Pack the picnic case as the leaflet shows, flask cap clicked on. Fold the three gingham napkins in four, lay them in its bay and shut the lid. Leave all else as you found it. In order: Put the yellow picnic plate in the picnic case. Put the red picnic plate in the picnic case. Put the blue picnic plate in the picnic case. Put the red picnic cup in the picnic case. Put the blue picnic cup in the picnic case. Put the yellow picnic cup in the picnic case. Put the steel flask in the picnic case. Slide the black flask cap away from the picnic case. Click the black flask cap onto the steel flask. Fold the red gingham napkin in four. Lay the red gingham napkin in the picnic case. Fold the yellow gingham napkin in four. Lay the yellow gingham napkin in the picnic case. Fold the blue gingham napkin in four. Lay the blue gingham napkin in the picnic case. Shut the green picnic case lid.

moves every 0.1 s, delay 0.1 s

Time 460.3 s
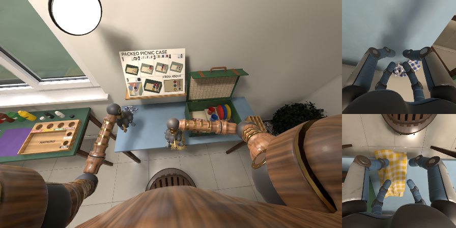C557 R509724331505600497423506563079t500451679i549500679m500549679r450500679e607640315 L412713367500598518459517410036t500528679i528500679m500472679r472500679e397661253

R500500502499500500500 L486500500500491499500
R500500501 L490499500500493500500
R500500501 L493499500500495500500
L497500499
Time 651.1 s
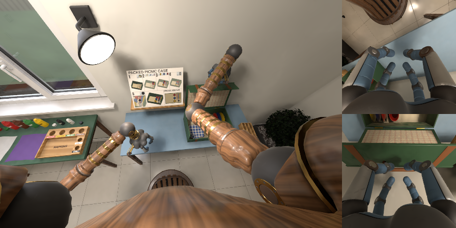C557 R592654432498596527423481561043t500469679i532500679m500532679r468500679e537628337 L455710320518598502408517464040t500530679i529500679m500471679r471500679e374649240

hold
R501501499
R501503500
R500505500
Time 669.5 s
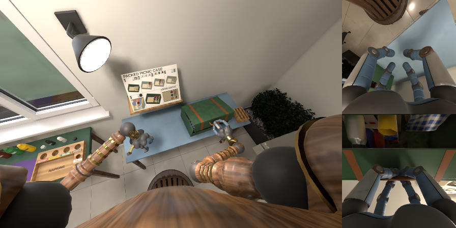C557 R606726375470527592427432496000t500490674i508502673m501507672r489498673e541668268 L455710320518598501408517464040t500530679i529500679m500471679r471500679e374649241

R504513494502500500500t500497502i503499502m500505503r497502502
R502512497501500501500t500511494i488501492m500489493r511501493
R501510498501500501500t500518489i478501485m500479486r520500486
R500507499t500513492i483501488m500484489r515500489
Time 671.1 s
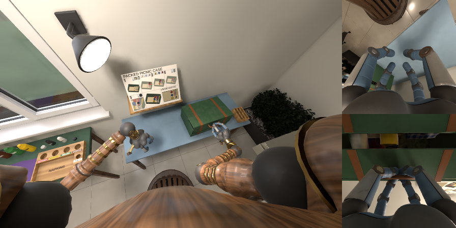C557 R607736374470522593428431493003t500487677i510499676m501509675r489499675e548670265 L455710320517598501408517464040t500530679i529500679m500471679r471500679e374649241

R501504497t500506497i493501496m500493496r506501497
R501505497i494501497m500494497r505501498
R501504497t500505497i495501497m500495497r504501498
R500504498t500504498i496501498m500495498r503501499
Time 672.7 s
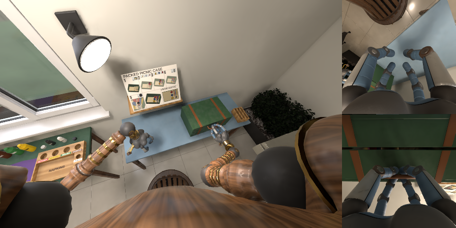C557 R607745374470521593428431492008t500485679i514500678m500512678r485500678e556671263 L455710321518598502408517464040t500530679i529500679m500471679r471500679e374649241

R500504499
R500504499
R500505500t500499501i502500501m500503501
R500505500
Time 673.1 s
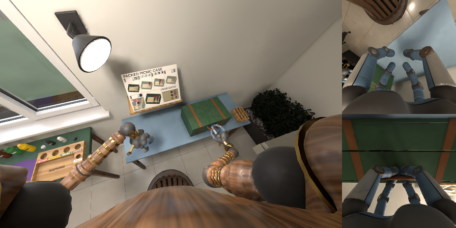C557 R607747374470521593428431492009t500485678i514500678m500514678r484500678e558671263 L455710321518598502408517464040t500530679i529500679m500471679r471500679e374649241

hold
Ri501500500m500501500r501500500
Rt500499500i501500500m501501500r500499500
R500498499t500497500i503500500m501504500r498499500
R500497498t500499500i501500500m501502500r500499500
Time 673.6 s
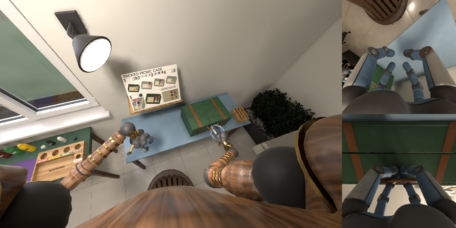C557 R607748374470521593428431492014t500484679i516500679m500517679r483501679e560671262 L455710321517598502408517464040t500530679i529500679m500471679r471500679e374649241

R501497498t500495500i505500500m500505500r495499500
R500497498t500499500i501500500m500500499r499500500
R500497498t500494500i506500500m500505500r494500500
R500497498t500499500i502500500m500501500r499500500
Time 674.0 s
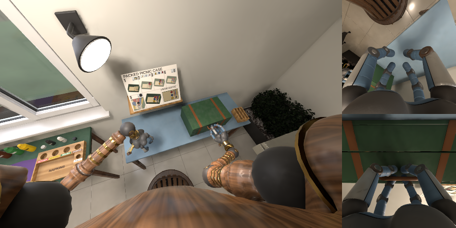C557 R607747374470521593428431492020t500480679i519500679m500520679r480500679e558671263 L455710321517598502408517464040t500530679i529500679m500471679r471500679e374649241

R500496498t500494500i507500500m500506500r494500500
R500496498t500499500i501500500m500501500r499500500
Rt500494500i506500500m500506500r494500500
Rt500494500i507500500m500507500r493500500
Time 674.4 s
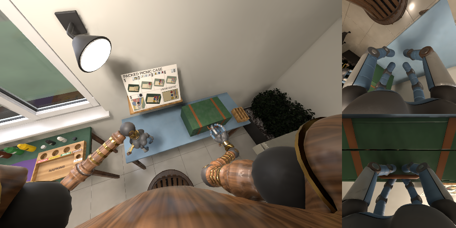C557 R607746373470521593428431492029t500476679i524500679m500524679r476500679e557671263 L455710321517598502408517464040t500530679i529500679m500471679r471500679e374649241

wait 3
Rt500499500
Rt500497500i503500500m500503500r497500500
Rt500497500
hold
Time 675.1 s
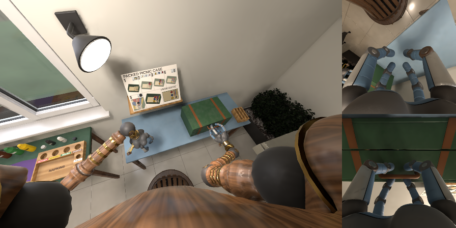C557 R607746373470521593428431492045t500468679i532500679m500532679r468500679e557671263 L455710321517598502408517464040t500530679i529500679m500471679r471500679e374649241

hold
Rt500497500i504500500m500504500r496500500
hold
Rt500497500
Rt500499500i501500500m500501500r499500500
Rt500498500i501500500m500501500r499500500
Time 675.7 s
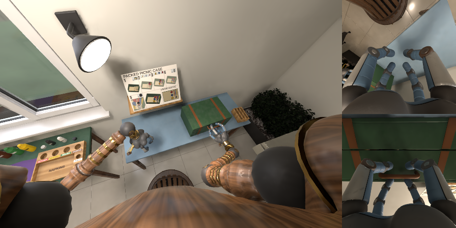C557 R607746373470521593428431492053t500464679i537500679m500537679r463500679e557671263 L455710321517598502408517464040t500530679i529500679m500471679r471500679e374649241

Rt500499500
R501499498t500494500i506500500m500506500r494500500
R502498496t500493500i508500500m500508500r492500500
R502498493
R502498491
R503496489i501500500m500501500r499500500
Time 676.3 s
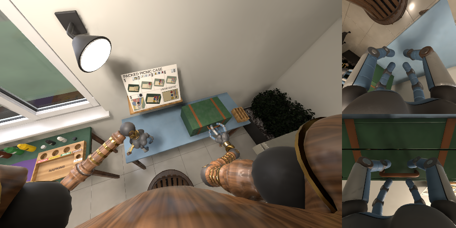C557 R608746372470521593428431492068t500456679i544500679m500544679r456500679e556671264 L455710321517598502408517464040t500530679i529500679m500471679r471500679e374649241

R504495487
R505496485
R506495484499500500500t500499500i501500500m500501500r499500500
R506492485498500500500t500493500i506500500m500506500r494500500
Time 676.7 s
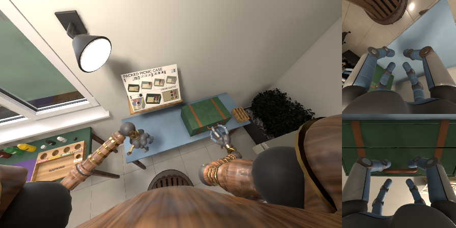C557 R610744366470521593428431492070t500456679i545500679m500545679r455500679e553670265 L455710321517598502408517464040t500530679i529500679m500471679r471500679e374649241

R505491486497499499500t500488500i512500500m500512500r488500500e489498508
R505490487496499498500t500484500i516500500m500516500r484500500e487497512
R504489489495500498500t500486500i515500500m500515500r485500500e486497511
R504489490494500498500
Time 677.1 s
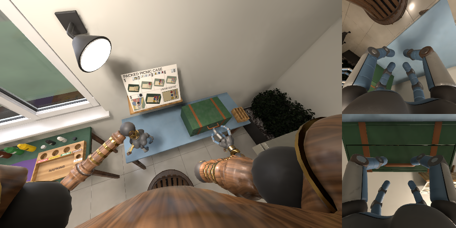C557 R612740359471527592427432497097t500441679i558500679m500558679r442500679e548669268 L455710321517598502408517464040t500530679i529500679m500471679r471500679e374649241

R505488490493500498500
R505488490494500498500
R505488490494499498500
R504489491494499499500
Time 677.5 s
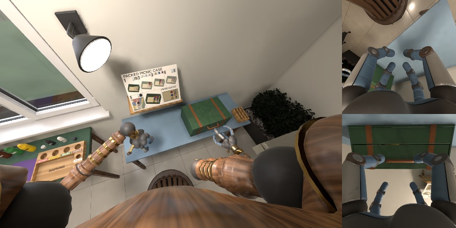C557 R614736355472537588424435504110t500435679i565500679m500565679r435500679e542668271 L455710321518598501408517464040t500530679i529500679m500471679r471500679e374649241

R504490492495500499500
R503492493496500498500
R502493494497500499500
R502495496498500500500
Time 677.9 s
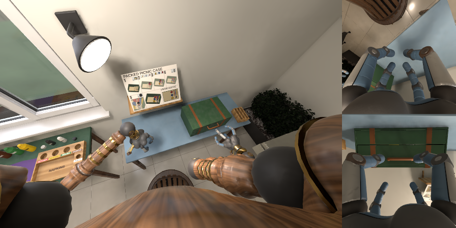C557 R616732352473545585423437509110t500435679i565500679m500565679r435500679e539667272 L455710321517598502408517464040t500530679i529500679m500471679r471500679e374649241

R502496497498500499500
hold
R500499498
hold
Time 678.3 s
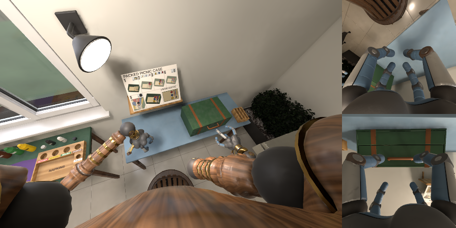C557 R616731351473547584422438510110t500435679i565500679m500565679r435500679e538667272 L455710321518598502408517464040t500530679i529500679m500471679r471500679e374649241

hold
hold
hold
hold
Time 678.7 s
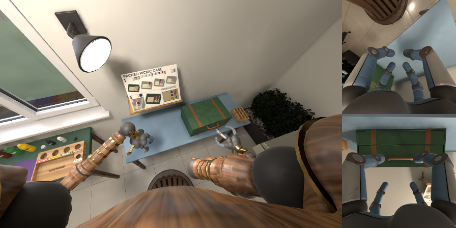C557 R616731351473547584422438510110t500435679i565500679m500565679r435500679e538667272 L455710321518598502408517464040t500530679i529500679m500471679r471500679e374649241

hold
hold
hold
hold
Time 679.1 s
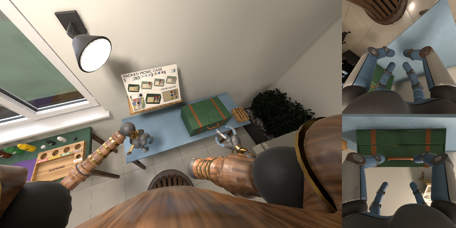C557 R616731351473547584422438510110t500435679i565500679m500565679r435500679e538667272 L455710321518598502408517464040t500530679i529500679m500471679r471500679e374649241

done
